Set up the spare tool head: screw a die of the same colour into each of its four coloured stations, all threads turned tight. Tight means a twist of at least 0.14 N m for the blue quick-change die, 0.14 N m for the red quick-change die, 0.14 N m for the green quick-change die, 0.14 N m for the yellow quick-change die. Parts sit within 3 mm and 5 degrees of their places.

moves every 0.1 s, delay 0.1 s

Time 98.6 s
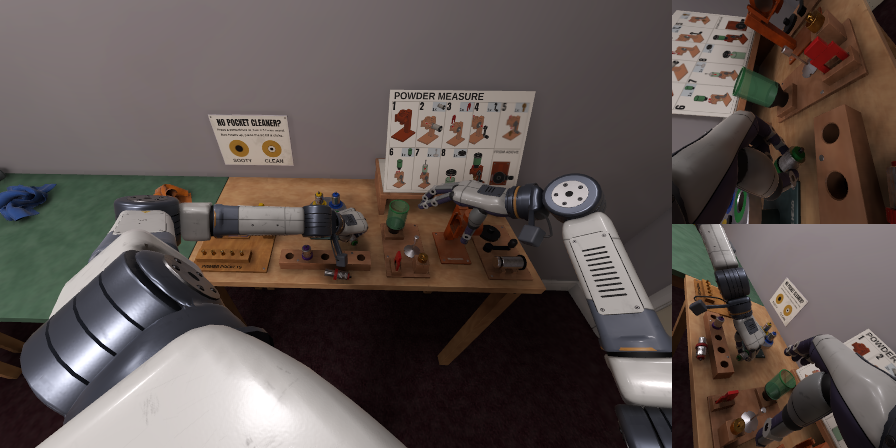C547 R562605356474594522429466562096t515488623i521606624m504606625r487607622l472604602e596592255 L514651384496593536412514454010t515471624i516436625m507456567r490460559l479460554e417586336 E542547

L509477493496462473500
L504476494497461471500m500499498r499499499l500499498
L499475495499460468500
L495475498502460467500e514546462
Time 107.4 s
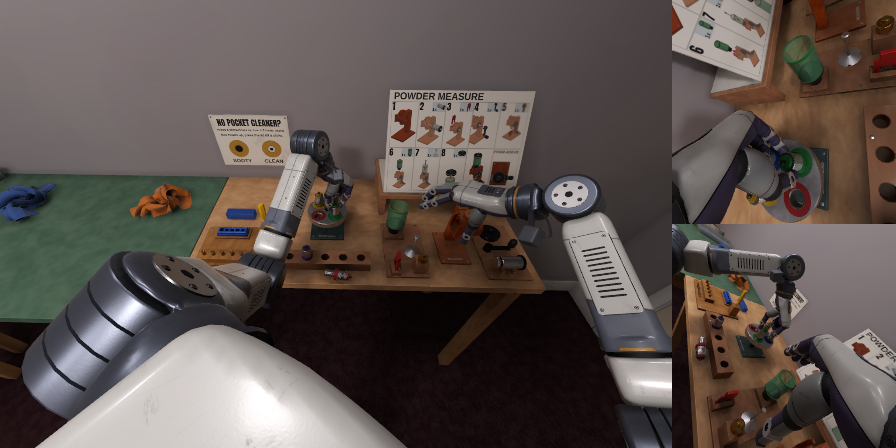C547 R562605356474594522429466562096t515488623i521606624m504606625r487607622l472604602e596593255 L501633398481598492413480455011t514471624i515435625m507455563r490458556l478459551e461617327 E542547

L501500496499559500500e476467531
L500500496499560500500e471458535
L499500497499559500500e475452534
L498500497499559500500e487452531
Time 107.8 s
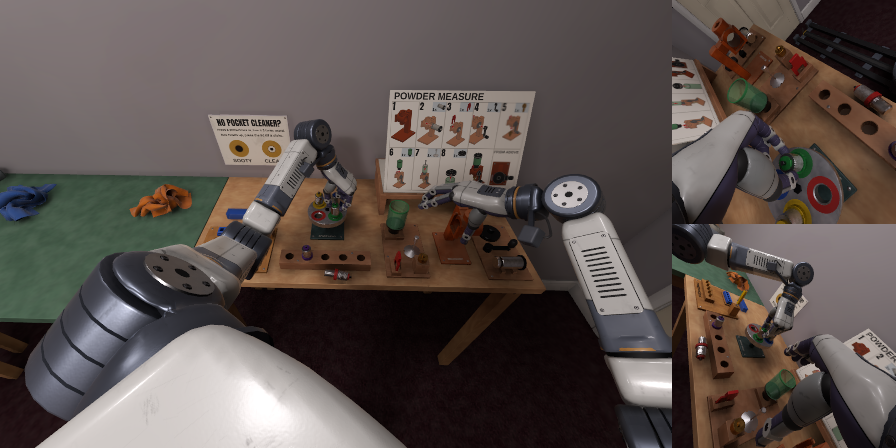C547 R562605356474594522429466562096t515488623i521606624m504606625r487607622l472604602e596593255 L502633397481598508407479532012t514473624i515437625m507455563r490457556l478458551e452605338 E542547

L498500497499559500500e497454527
L498500498499559500500t503482495i502516495e506460523
L497500499499559500500e509463519
L497500499500557500500e508467515
